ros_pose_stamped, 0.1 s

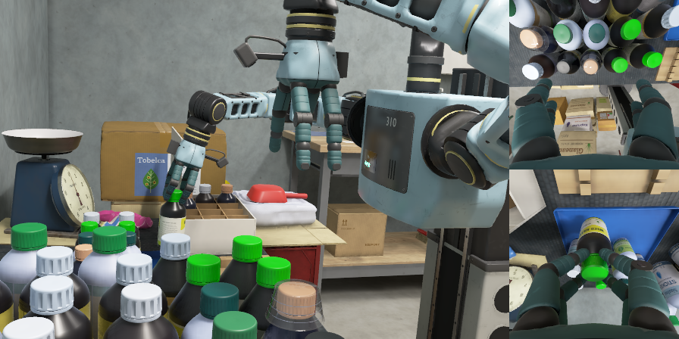R 490 -296 937, 32 2 -95, -3 100 1, 12, tips 19 -14 130, 19 14 130, -19 15 130, -19 -14 130. L 372 289 1136, 0 0 -100, 0 -100 0, 112, tips 19 66 131, 19 -66 131, -19 -66 131, -19 66 131. Base. Camera 570 913 1226, -21 -96 -18, -98 21 6
right_pose: {position: {x: 0.4899, y: -0.2964, z: 0.9369}, orientation: {x: -0.016, y: 0.987, z: 0.005, w: 0.161}}
right_gripper: {position: 0.0118}
right_thumb: {thumb_x: 0.0190, thumb_y: -0.0136, thumb_z: 0.1299}
right_index: {index_x: 0.0186, index_y: 0.0144, index_z: 0.1302}
right_middle: {middle_x: -0.0186, middle_y: 0.0150, middle_z: 0.1301}
right_ring: {ring_x: -0.0186, ring_y: -0.0136, ring_z: 0.1302}
left_pose: {position: {x: 0.3721, y: 0.2889, z: 1.1364}, orientation: {x: -1.000, y: 0.000, z: 0.002, w: 0.000}}
left_gripper: {position: 0.1117}
left_thumb: {thumb_x: 0.0186, thumb_y: 0.0661, thumb_z: 0.1310}
left_index: {index_x: 0.0186, index_y: -0.0661, index_z: 0.1310}
left_middle: {middle_x: -0.0186, middle_y: -0.0661, middle_z: 0.1310}
left_ring: {ring_x: -0.0186, ring_y: 0.0661, ring_z: 0.1310}
base: {forward: 0.0000, left: 0.0000, turn_left: 0.000}

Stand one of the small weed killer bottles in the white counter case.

right_pose: {position: {x: 0.4480, y: -0.3423, z: 0.9663}, orientation: {x: -0.016, y: 0.987, z: 0.005, w: 0.159}}
right_gripper: {position: 0.0000}
right_thumb: {thumb_x: 0.0188, thumb_y: -0.0059, thumb_z: 0.1270}
right_index: {index_x: 0.0186, index_y: 0.0005, index_z: 0.1242}
right_middle: {middle_x: -0.0186, middle_y: 0.0025, middle_z: 0.1252}
right_ring: {ring_x: -0.0186, ring_y: -0.0003, ring_z: 0.1245}
left_pose: {position: {x: 0.3714, y: 0.2884, z: 1.1368}, orientation: {x: -1.000, y: 0.000, z: 0.001, w: 0.000}}
